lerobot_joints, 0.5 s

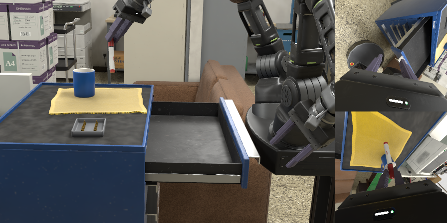R joints -39 29 -11 72 -45 69 -94, 644 -86 341, 56 -25 -79, 67 69 26, 19. L joints 105 -19 11 132 26 81 -68, 156 387 131, 39 -48 -79, 49 -62 61, 60. Torso joints 541. Camera 455 1455 563, 0 -95 -30, -100 0 2
{"right_j1.pos": -39.5, "right_j2.pos": 28.6, "right_j3.pos": -11.1, "right_j4.pos": 71.7, "right_j5.pos": -44.7, "right_j6.pos": 68.9, "right_j7.pos": -94.3, "right_grip.pos": 17, "left_j1.pos": 104.9, "left_j2.pos": -19.0, "left_j3.pos": 11.2, "left_j4.pos": 132.1, "left_j5.pos": 25.9, "left_j6.pos": 80.6, "left_j7.pos": -67.7, "left_grip.pos": 54, "t1.pos": 541.0}

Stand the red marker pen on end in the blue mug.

{"right_j1.pos": -34.7, "right_j2.pos": 30.8, "right_j3.pos": -13.3, "right_j4.pos": 71.4, "right_j5.pos": -55.5, "right_j6.pos": 56.1, "right_j7.pos": -108.9, "right_grip.pos": 9, "left_j1.pos": 104.9, "left_j2.pos": -19.0, "left_j3.pos": 11.2, "left_j4.pos": 132.1, "left_j5.pos": 25.9, "left_j6.pos": 80.6, "left_j7.pos": -67.7, "left_grip.pos": 54, "t1.pos": 541.0}
